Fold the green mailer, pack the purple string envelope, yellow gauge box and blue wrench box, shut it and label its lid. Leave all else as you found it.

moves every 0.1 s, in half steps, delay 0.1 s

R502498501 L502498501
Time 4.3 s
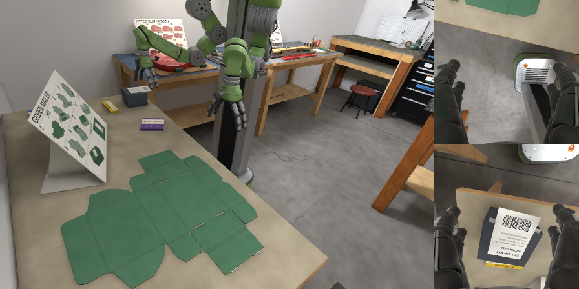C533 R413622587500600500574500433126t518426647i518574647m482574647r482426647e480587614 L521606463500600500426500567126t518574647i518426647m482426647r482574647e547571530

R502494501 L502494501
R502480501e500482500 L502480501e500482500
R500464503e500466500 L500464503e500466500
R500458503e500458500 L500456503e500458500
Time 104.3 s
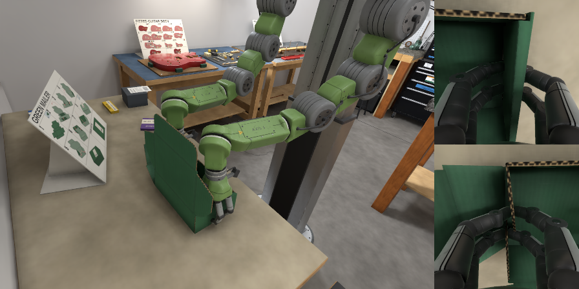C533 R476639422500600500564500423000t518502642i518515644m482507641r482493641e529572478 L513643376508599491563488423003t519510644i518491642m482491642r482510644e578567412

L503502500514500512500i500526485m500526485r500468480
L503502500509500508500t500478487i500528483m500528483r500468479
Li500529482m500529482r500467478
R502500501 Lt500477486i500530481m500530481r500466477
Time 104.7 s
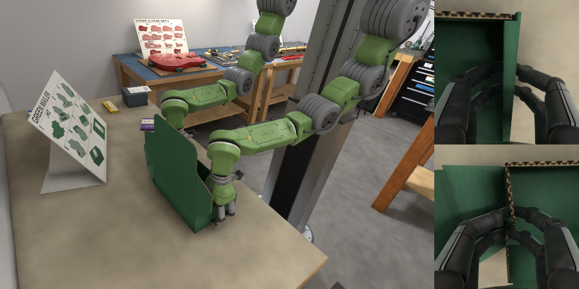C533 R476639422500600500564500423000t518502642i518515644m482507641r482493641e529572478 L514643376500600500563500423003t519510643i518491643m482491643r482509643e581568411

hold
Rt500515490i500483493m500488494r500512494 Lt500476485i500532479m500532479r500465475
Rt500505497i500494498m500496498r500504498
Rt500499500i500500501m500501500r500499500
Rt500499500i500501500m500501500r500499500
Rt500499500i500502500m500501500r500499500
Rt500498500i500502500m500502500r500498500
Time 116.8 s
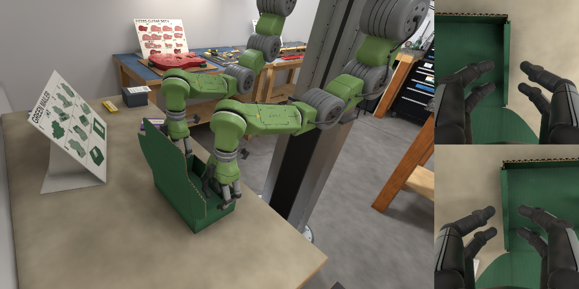C533 R477623421500600499563500422030t518477646i518523646m482523646r482477647e529569478 L514623375500600500563500422036t519526647i518474646m482474646r482526647e582564411

Rt500505500i500496501m500496500r500505500 Lt500495500i500504500m500504500r500495500
Ri500496500m500496500r500505500 Lt500495500i500504500r500495500
Rt500505500i500494500m500496500r500505500 Lt500495500i500504500m500504500r500495500
Rt500504500i500494500m500496500r500505500 Lt500495500i500504500m500504500r500495500
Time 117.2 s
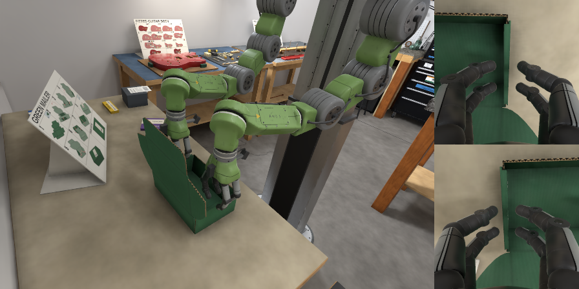C533 R477623421500600500563500422023t518481646i518520647m482520646r482481647e529569478 L514623375500600500563500422028t519522647i518478646m482478646r482522647e582564411

Rt500505500i500495500m500496500r500505500 Lt500495500i500504500r500495500
Rt500505500i500494500m500496500r500505500 Lt500495500i500504500m500504500r500495500
Rt500504500i500494500m500496500r500505500 Lt500495500i500504500r500495500
Rt500505500i500495500m500496500r500505500 Lt500495500i500504500m500504500r500495500
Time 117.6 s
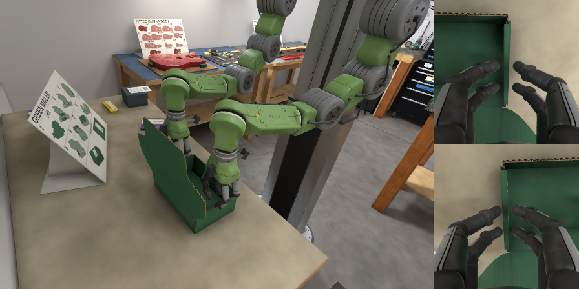C533 R477623421500600500563500422009t518488646i518513647m482515646r482487647e529569478 L514623375500600500563500422016t519514647i518483646m482482646r482516647e582564411

Rt500505500i500494500m500496500r500505500 Lt500495500i500504500m500504500r500495500
Rt500505500i500494500m500496500r500506500 Lt500495500i500504500r500495500
Rt500504500m500496500r500505500 Lt500495500i500504500m500504500r500495500
Rt500503500m500495500 Lt500495500i500504500m500504500r500495500
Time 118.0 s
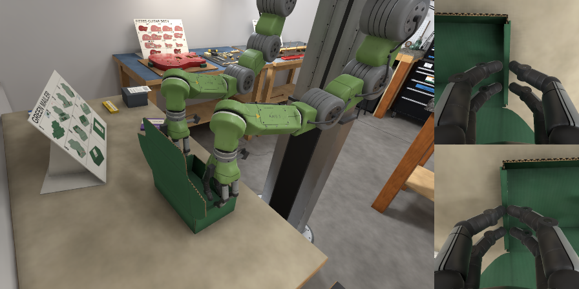C533 R477623421500600500563500422000t518493647i518507647m482511646r482493647e529569478 L514623375500600500563500422005t519508647i518487646m482486646r482510647e582564411

Rm500495500 Li500504500r500495500
R500502503m500495500 L502502501i500504500m500504500r500496500
R500508503t500505498i500492497m500495498r500506497 L503508500i500505500m500504501
R499514502503500500500 L504514498i500505500
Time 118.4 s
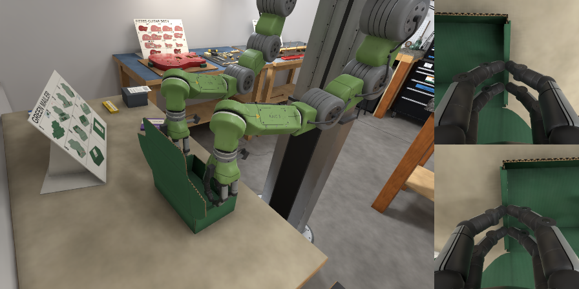C533 R477623421500600500563500422000t518494647i518507648m482507647r482494648e529570478 L514623375500600500563500422000t519505647i518491647m482490646r482505647e582564411

R499516502i500493497 L504516498i500505500m500505500
R500514503i500493497 L503514497t500496499i500505498m500505498r500494498
R500512503t500505498i500492497m500495498r500507498 L503512500t500494498i500506497m500506497r500492497
R500514503t500508497i500488495m500491496r500510496 L504516501m500505497
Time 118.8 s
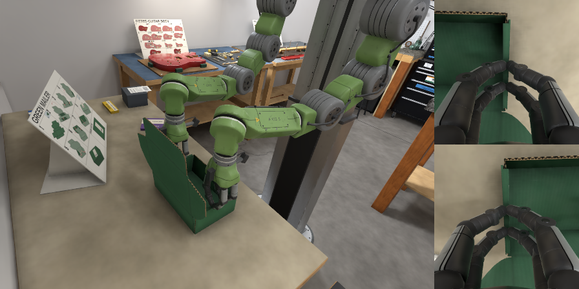C533 R477626421500600501563500422000t518494647i518506648m482508647r482495647e529570477 L514625375500600500563500422000t519505647i518492647m482492647r482505647e582564411

R500520503 L503520500t500493496i500510495m500509495r500489494
R502522501t500506497r500511496 L503522500t500494497i500510496m500508496r500490495
R502524501501500498500t500507496i500486494m500490495r500512495 Lt500493497m500509496r500489495
R502518504t500508496i500485493m500489495r500513494 L503516500t500493497i500512496m500511496r500488495
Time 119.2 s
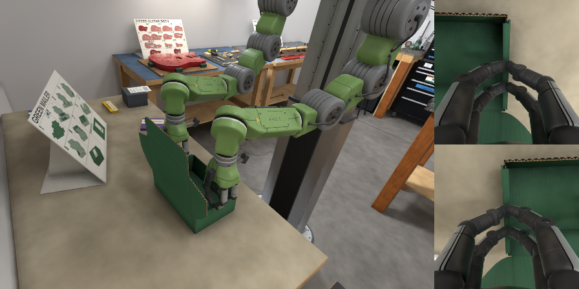C533 R477626421499600500562500422000t518495647i518506647m482507646r482496646e528570477 L514626375499600500563501422000t519503646i518492646m482492646r482505647e582565411

R502506504t500509495i500483492m500488494r500514493 L506504500t500492496i500513495m500512495r500486494
R505484504t500510495i500482492m500486494r500516493 L506482502t500491495i500514494m500513494r500485493
R509452505t500511495i500481491m500485493r500517492 L508450507t500490495i500516493m500515493r500484492
R513430506t500512494i500481490m500484492r500517491 L509430511t500491495r500486492
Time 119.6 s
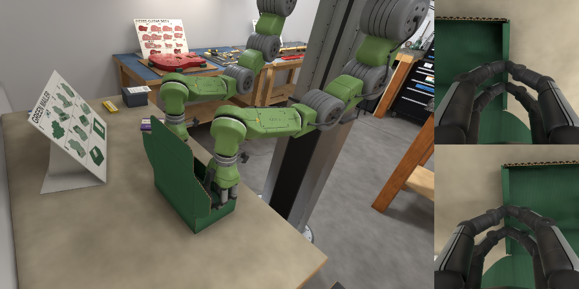C533 R477624421500600501562500422000t518495646i518506647m482507646r482496646e529569477 L514624375500600500563500422000t519503646i518492647m482492646r482504647e583563411

R513450506t500513493i500480489m500482491r500518490 L509452511t500490495i500517492m500515493r500485492
Rt500514493i500479488m500481490r500519489 Lt500489494i500518491m500516492r500484491
Rt500515492i500477487m500480489r500520488 L502498501t500488494i500519491m500518492r500483491
Ri500476487m500479489r500521488 Lt500487493i500520490m500519491r500481490
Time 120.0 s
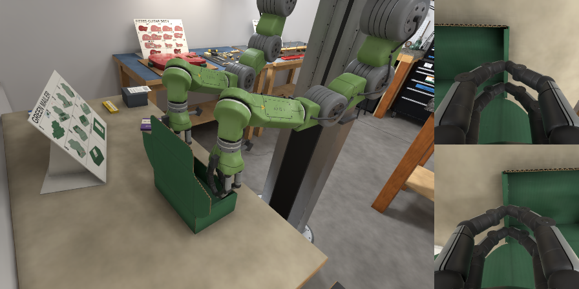C533 R479616422500600500563500422000t518495646i518506647m482507646r482497646e529568478 L515616376500600500563500422000t519503646i518493646m482492646r482503646e583562412

Ri500477487 Li500521489m500520490r500480489
Rt500509495i500485492m500487494r500513493 Lt500491495i500515493m500514493r500486492
R495498522500502500500t500499499i500496497m500498498r500502498 Lt500498498i500505498m500504498r500496497
R484502547500506500500t500468505i500528505m500528505r500470505 Lt500499499i500504499m500503499r500497498
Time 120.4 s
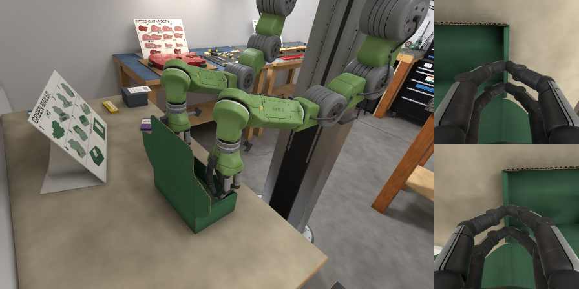C533 R478616421500600501563500422000t518495646i518506647m482507646r482497646e529568477 L515616376500600500563500422000t519503646i518493646m482493646r482503646e583561412

R470506572500512500500t500449504i500558503m500557503r500440503 Li500504498m500503498
R460508590500514500500t500447500i500562499m500559499r500437499 L500498503
R454510600500516500500t500461495i500541494m500539495r500459495 Lt500497498i500504498m500503498
R454510603500516500500t500480495 Lr500496498
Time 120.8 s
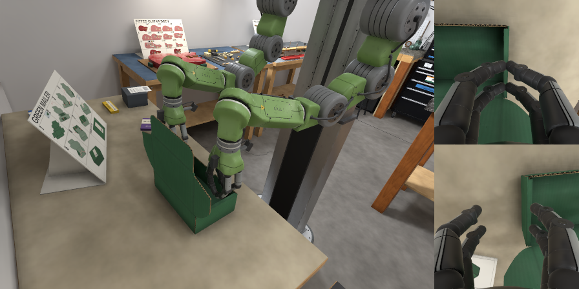C533 R471617437500600500556500417103t518442650i518560651m482561650r482440650e529570487 L515616376500600500563500422000t519505646i518492646m482492646r482505646e583561412

R455510601502516501500i500505498m500505498
R455508601502516501500t500499499
R455508601502516501500t500502500
R455508601502516501500 Lt500498499i500503498
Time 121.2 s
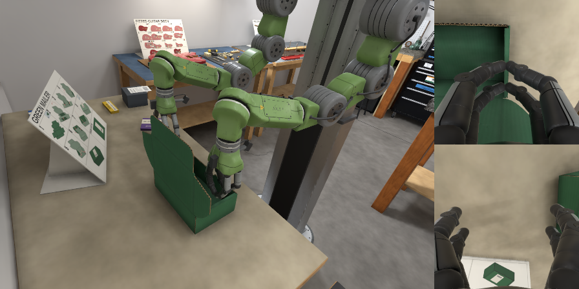C533 R461619459500600500545500411125t518429646i518570647m482570647r482430647e528572494 L515616376500600500563500422000t519505646i518493646m482492646r482505646e583561412

R456510600502516501500i500499500m500499500r500501500
R455510601502516501500
R455508601502516501500
R455508601502516501500
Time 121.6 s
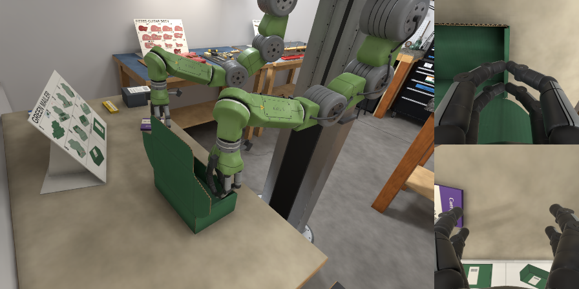C533 R453622478500600500536500407123t518430646i518569647m482569647r482431647e526572499 L515616376500600500563500422000t519505646i518492646m482492646r482505646e583561412

R456510600502516501500 Lm500503499
R456514600502516501500
R458524595500516500500
R460538590502516501500
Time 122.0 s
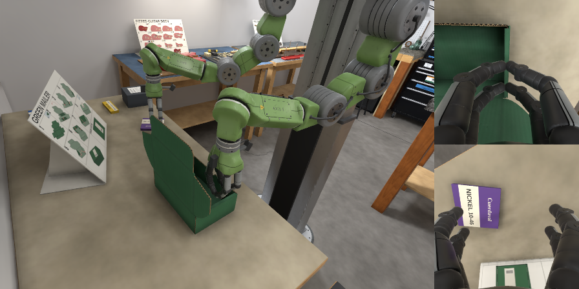C533 R443624499500600500525500403122t518430646i518569647m482569647r482431647e519571505 L515616376500600500563500422000t519505646i518492646m482492646r482504646e583561412

R473546562502514501500
R489550528500512503500
R499536504
hold
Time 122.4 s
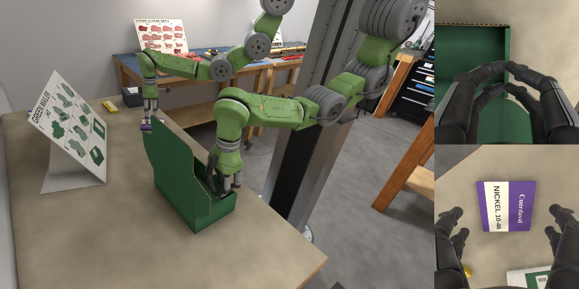C533 R437635513501600499514499401122t518430646i518569647m482569647r482431647e514571510 L515616376500600500563500422000t519505646i518492646m482492646r482504646e583561412

hold
R504498498
Lr500497498
hold
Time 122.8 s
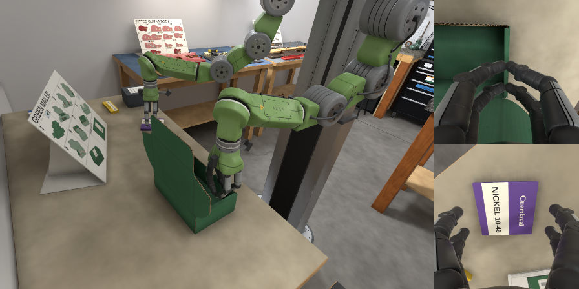C533 R437636513500600500514500401122t518430646i518569647m482569647r482431647e514571510 L515616376500600500563500422000t519505646i518492646m482492646r482505646e583561412

hold
hold
hold
R503516500
R500534500500502500500
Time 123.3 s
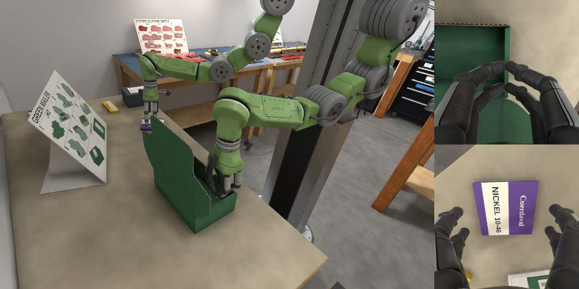C533 R437636513500600500514500401122t518430646i518569647m482569647r482431647e514571510 L515616376500600500563500422000t519505646i518492646m482492646r482505646e583561412

R500542500
R500536500
R503522500
R503504500 Lt500497499
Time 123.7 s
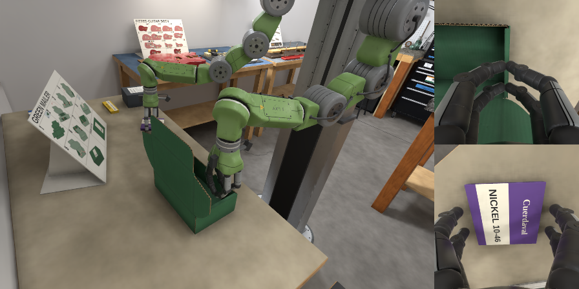C533 R436645513501600499513499401122t518430646i518569647m482569647r482431647e513572510 L515616376500600500563500422000t519505646i518492646m482492646r482505646e583561412

hold
Li500504499r500496499
Rt500503500i500498500m500497500r500502500
Rt500509500i500493500m500492500r500507500 Lt500498499
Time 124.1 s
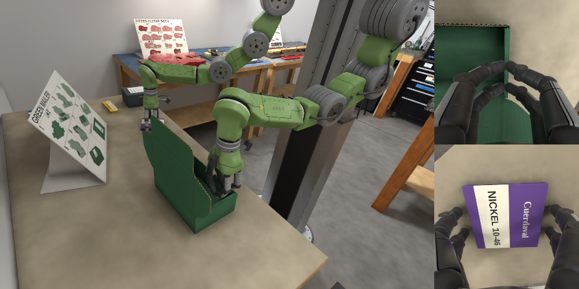C533 R437645513500600500513500401121t518431646i518568647m482568647r482432647e513572510 L515616376500600500563500422000t519505646i518492646m482492646r482505646e583561412

Rt500512500i500489500m500488500r500511500
Rt500510500i500490500m500489500r500511500
Rt500507500i500491499m500496500r500510500
Rt500501501i500492501m500490501r500508501
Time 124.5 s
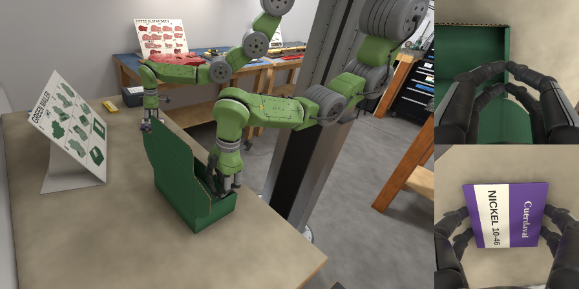C533 R436645513500600500513500401102t518441646i518559647m482559646r482441647e513572510 L515616376500600500563500422000t519505646i518492646m482492646r482505646e583561412

Rt500516503i500470501m500467500r500530501
Rt500532501i500449495m500447493r500550495
R503494500t500538498i500445491m500444490r500557491
R503476500r500557491
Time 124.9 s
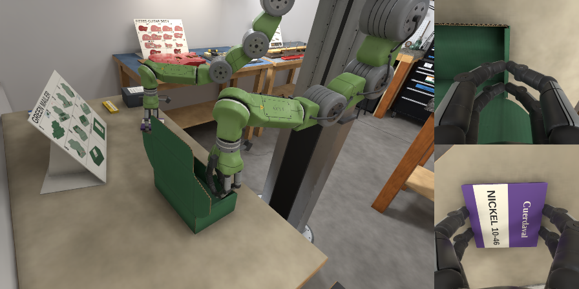C533 R436645512500600500513500401098t518441648i518556647m482556647r482441647e513572510 L515616376500600500563500422000t519505646i518492646m482492646r482505646e583561412

R503450500i500447491
R502420501
R503408500
R503434500
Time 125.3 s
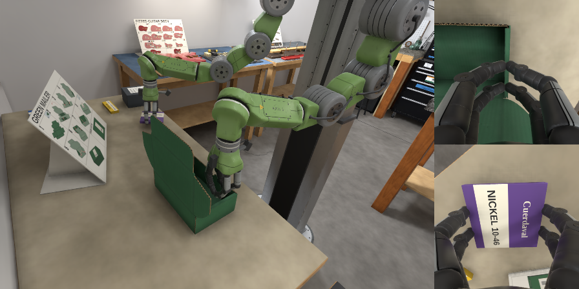C533 R436630513499600500513500401098t518442648i518556647m482556647r482442647e514570510 L515616376500600500563500422000t519505646i518492646m482492646r482505646e583561412

hold
R503496500
hold
R504498495 L507498498r500496498
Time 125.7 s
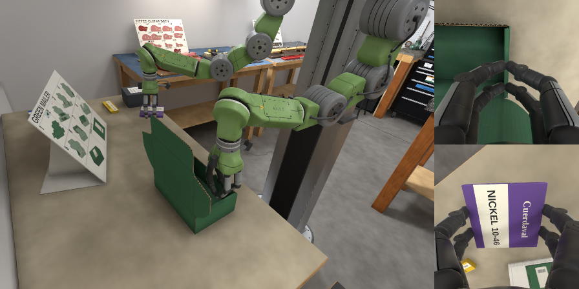C533 R437627513500600500513500401098t518442648i518556647m482556647r482442647e514569510 L515616376500600500563500422000t519505646i518492646m482492646r482505646e583561412

R517494477500496500500 L528498489500494500500
R532492456500494500500 L554498480500484500500
R547490433500490500500 L581500470500476500500
R556488416500488500500e543506474 L598500463500472500500i500503499e530508505
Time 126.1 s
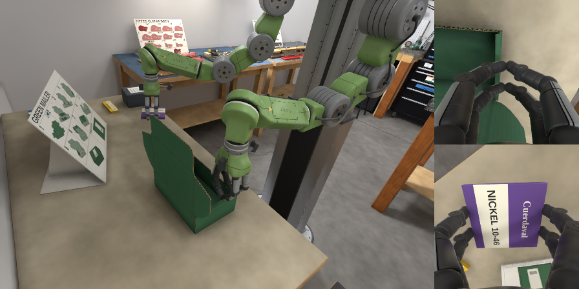C533 R440627506500600500516500401098t518442648i518556647m482556647r482442647e517571508 L522616373500600500568500427000t519505646i518492646m482491646r482504646e587562412

R560488409501488498500 L603500460500472500500
R558490410501488498500 L605500461500470500500
R557492412500488500500 L605502461498470499500
R557490412497488500500 L602498461500470497500
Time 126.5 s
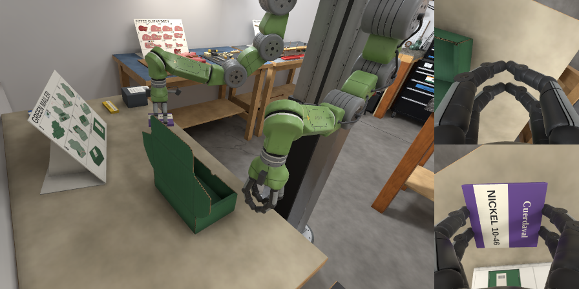C533 R452625487500600501525501403098t518442648i518556647m482556647r482442647e526572503 L543616365499600500582501443000t519505646i518492646m482491646r482504646e599564415

R558490410498488499500 L602498461500470497500
R557490412498488499500 L602500461498470499500
R558490410498488499500 L603500460498470499500
R558490410498488499500 L601500463500472497500
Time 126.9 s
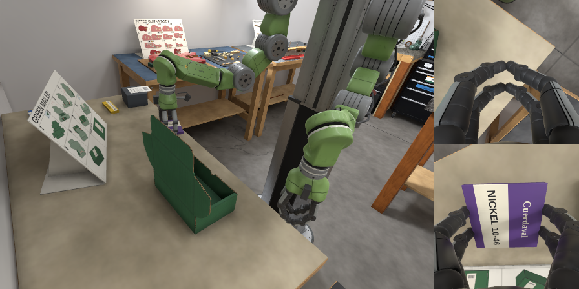C533 R464623468500600501533501406098t518442648i518556647m482556647r482442647e533574499 L565616356500600500593500462000t519505646i518492646m482491646r482504646e608565418

R556488411498488499500 L581500470500476497500
R557490412498488499500 L561500478498482499500
R557490412498488499500 L532498488e504508498
R557490412498488499500
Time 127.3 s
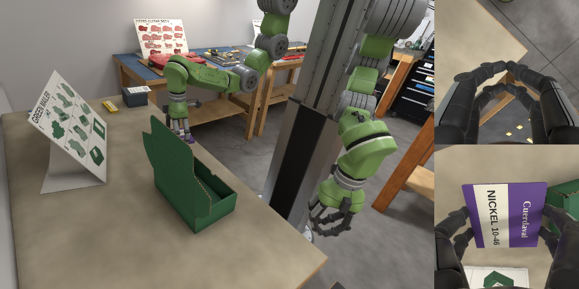C533 R477621447500600501543501410098t518442648i518556647m482556647r482442647e537574493 L580616350500600500597500478000t519505646i518492646m482492646r482504646e611565419

R557488412498488499500 L502498501
R557488412498486499500
R557490412498486499500
R557490412498488499500
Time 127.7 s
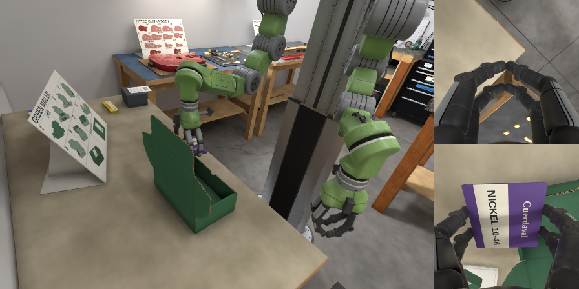C533 R489619427500600501551501414098t518442648i518556647m482556647r482442647e537573485 L580616349500600500597500477000t519505646i518492646m482492646r482504646e611566419

R554490409498488499500
R549490410498488499500 Lr500497499
R531494405497488500500
R510498408497488500500
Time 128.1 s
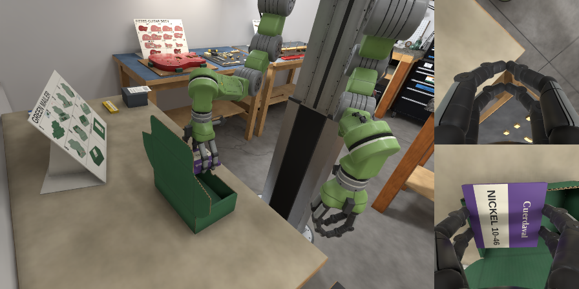C533 R499617408500600501558501419098t518442648i518556647m482556647r482442647e536569472 L580616349500600500597500477000t519505646i518492646m482492646r482505646e611566419

R488502429498490499500 Lr500497498
R470504455497494500500
R475502483497496500500
hold
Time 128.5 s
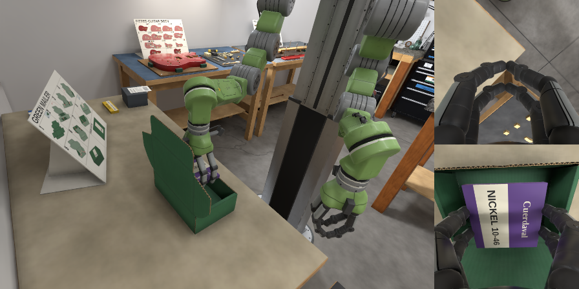C533 R495618396501600501563501422098t518442648i518556647m482556647r482442647e532564463 L580616349500600500597500477000t519505646i518492646m482492646r482505646e611566419

R498498506
hold
hold
Rt500536498i500446491r500557491
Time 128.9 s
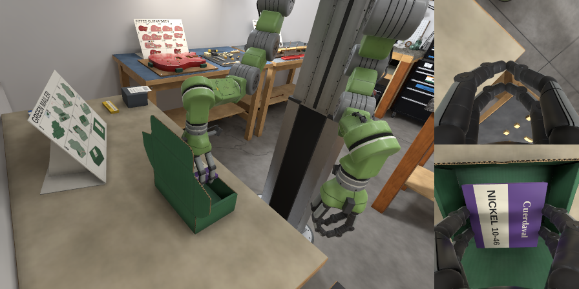C533 R495618396500600501563500422098t518442648i518556647m482556647r482442647e532564463 L581616350500600500597500477000t519505646i518492646m482492646r482505646e611566419

R497500503
R496500505 Lr500496499
hold
hold
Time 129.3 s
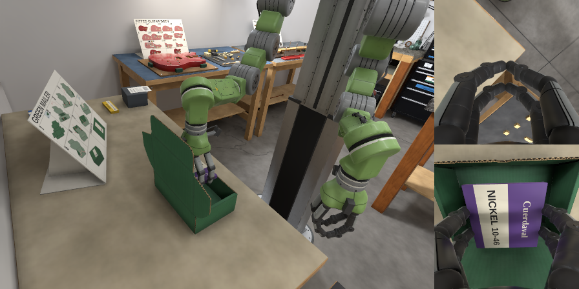C533 R494618397500600501563500422098t518442648i518556647m482556647r482442647e532564463 L580616349500600500597500477000t519505646i518492646m482492646r482505646e611566419

hold
R500534503 Li500504498
R500572503
R500590503
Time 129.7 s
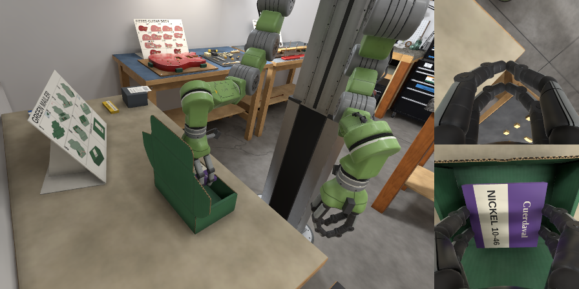C533 R494626397501600501563501422098t518442648i518556647m482556647r482442647e532566463 L581616349500600500597500477000t519505646i518492646m482492646r482505646e611566419

R499584502
R500566503
R502548504
R503532503
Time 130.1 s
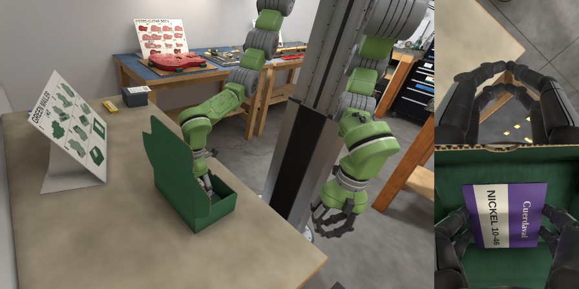C533 R494640397501600501563500422098t518442648i518556647m482556647r482442647e531567463 L580616349500600500597500477000t519505646i518492646m482492646r482505646e611566419

R502522504
R499510502
hold
hold
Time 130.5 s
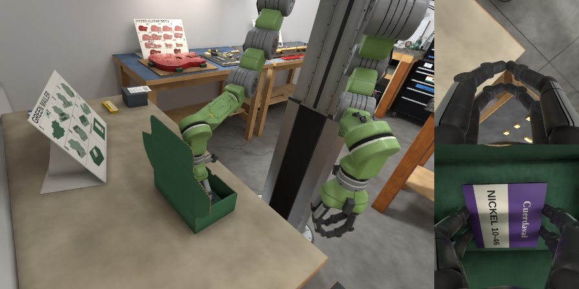C533 R494644397500600501563500422098t518442648i518556647m482556647r482442647e531567463 L580616349500600500597500477000t519505646i518492646m482492646r482505646e611566419

Li500503499
hold
hold
R503498503
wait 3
Rt500518501i500472500m500471499r500531500
R500498503t500501500i500500501m500500501r500500501
Rt500499500i500501500m500501500r500499500
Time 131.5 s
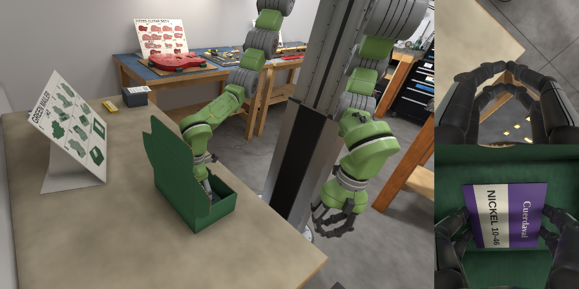C533 R494644397500600501563500422100t518441648i518557648m482557647r482441647e531567463 L580616349500600500597500477000t519505646i518492646m482492646r482505646e611566419

Rt500499500i500501500m500501500r500499500
Rt500498500i500501500m500501500r500499500
Rt500498500i500502500m500502500r500498500
Rt500492500i500508500m500508500r500492500
Rt500494500r500493500
